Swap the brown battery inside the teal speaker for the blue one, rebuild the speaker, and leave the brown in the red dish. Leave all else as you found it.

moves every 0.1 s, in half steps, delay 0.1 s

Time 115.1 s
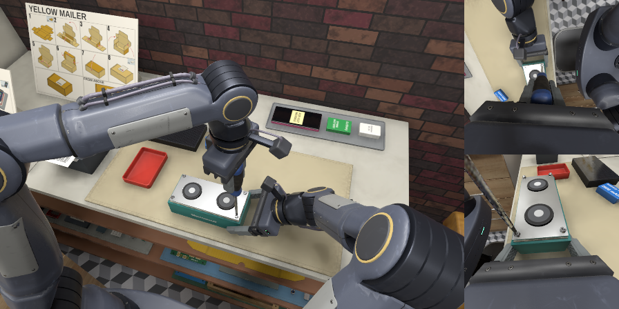C552 R494680347423558527533500594090e543584283 L496631339500600500430500429029e421570312

L499498498500610500500
L501500497500612500500
L499498498500610500500
L498498497500610500500
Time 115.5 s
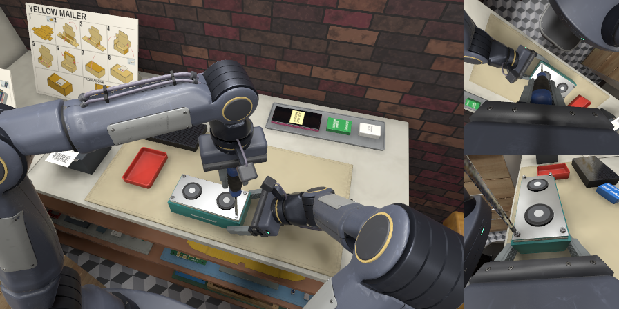C552 R494680347423558527533500594090e543584283 L496631338500600500400500494029e421571315

L498498497500610500500
L498500497500610500500
L499500498500608500500
L498498497500612500500
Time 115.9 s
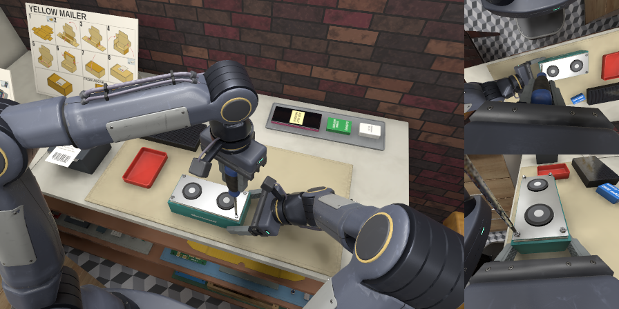C552 R494680347423558527533500594090e543584283 L496631338500600500429500570029e420573319

L498498497500608500500
L496498498500610500500
L496498498500610500500
L496498498500612500500
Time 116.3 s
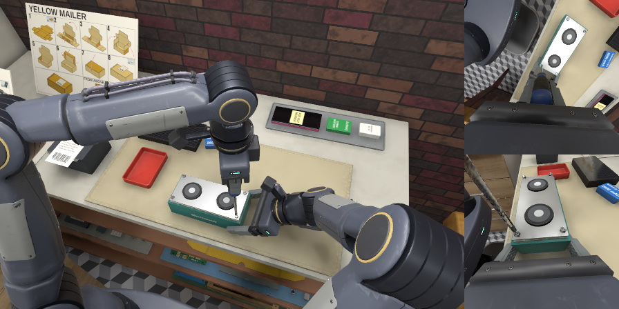C552 R494680347423558527533500594090e543584283 L496631338500600500504500600029e419574323

L497500499502610499500e495514528
L497500499501610497500
L496498498500608500500
L498498497500610500500
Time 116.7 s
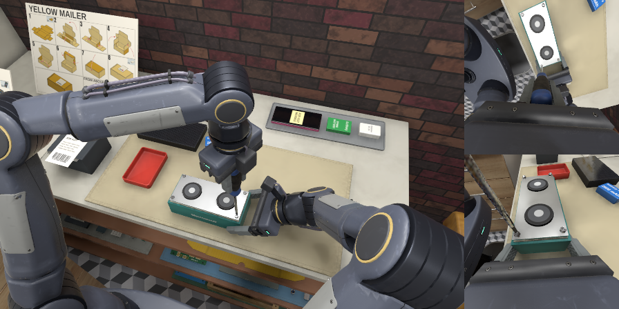C552 R494680347423558527533500594090e543584283 L495631338501600500577500564029e417577328

L497498499500612500500
L497500499500612500500
L497500499500610500500
L497498499500610500500
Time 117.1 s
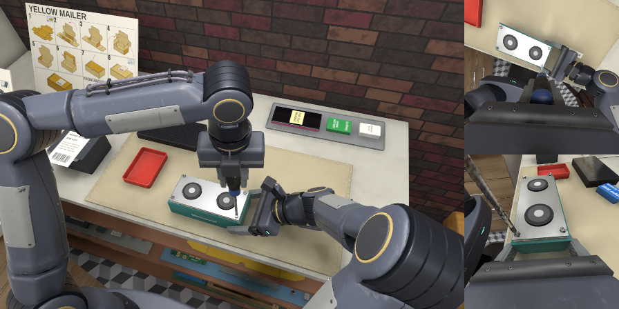C552 R494680347423558527533500594090e543584283 L495631338500600500597500476029e417581334

L500498500500612500500
L498498501502612499500
L497498499502610499500e503524532
L499500498500602500500
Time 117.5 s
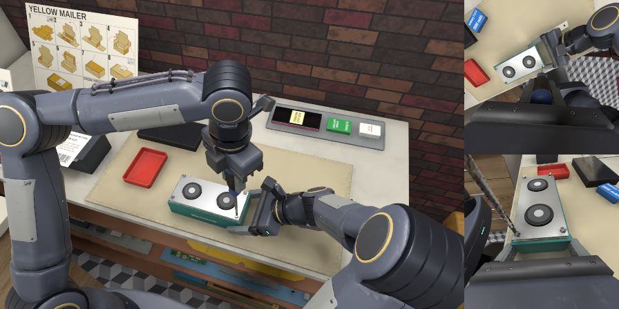C552 R494680347423558527533500594090e543584283 L495631338500600500546500411029e418585340

L499508498500564500500
L499514498
hold
L499502498
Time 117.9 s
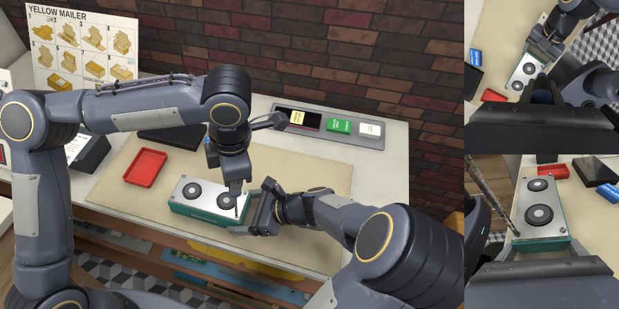C552 R494680347423558527533500594090e543584283 L495633338500600500519500402029e418587343

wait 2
L499502498500454500500
L499502498500406500500
L498502497500390500500
L498502497500388500500
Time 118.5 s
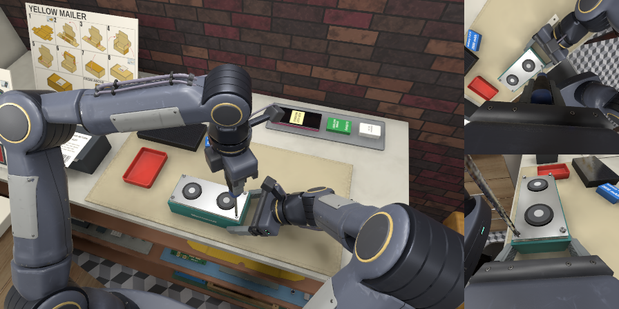C552 R494680347423558527533500594090e543584283 L495633338500600500560500420029e417584339

L498502497500388500500
L498502497499390498500
L499502498499386498500
L501502497500386500500
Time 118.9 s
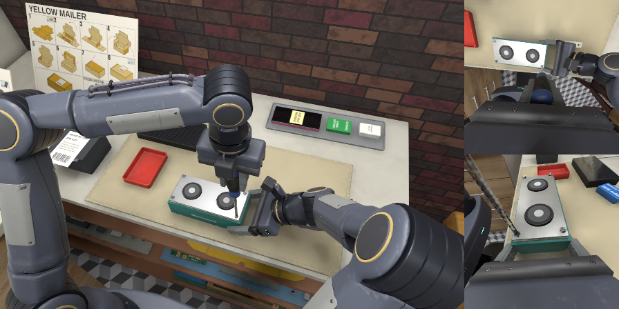C552 R494680347423558527533500594090e543584283 L495633338500600500598500479029e417580334

L501502497500386500500
L501502497500388500500
L499502498499388498500
L499502498499388498500
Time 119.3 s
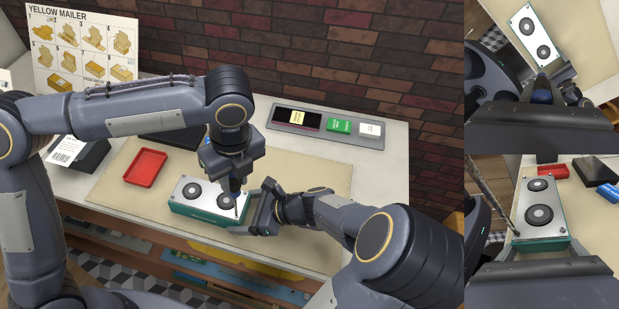C552 R494680347423558527533500594090e543584283 L495632338500600500574500567029e418576327

L501502497500388500500e504494485
L502502499500390500500
L500502500499388498500
L500502500499388498500
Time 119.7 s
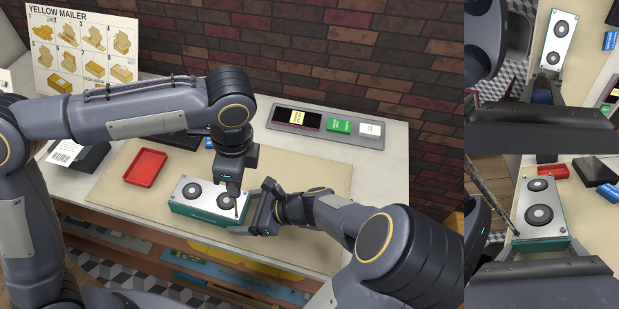C552 R494680347423558527533500594090e543584283 L496632338500600500499500600029e419574323

L500502500500388500500
L500502500500390500500
L499502498499386498500
L497502499499386498500
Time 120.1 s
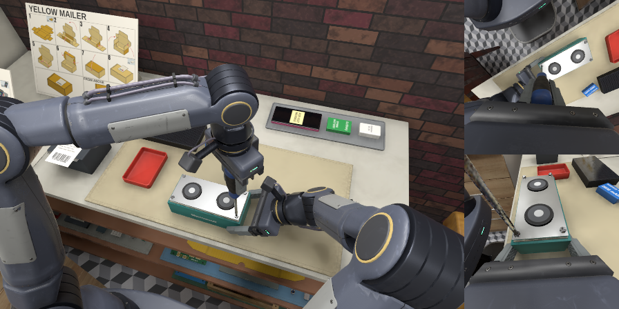C552 R494680347423558527533500594090e543584283 L496632338499600500433500574029e420573320

L497502499500390500500
L499502498500388500500
L497502499500388500500
L497502499500388500500
